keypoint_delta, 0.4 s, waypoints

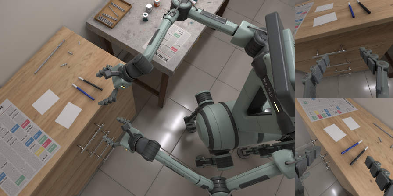R -201 809 353, -76 64 -12, -15 0 99, 116. L -152 918 212, -68 58 45, 56 0 83, 86. Camera 1065, 0 93 36, 100 0 0

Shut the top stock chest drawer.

R500500500499500501500500501 L501501500516500524483500474
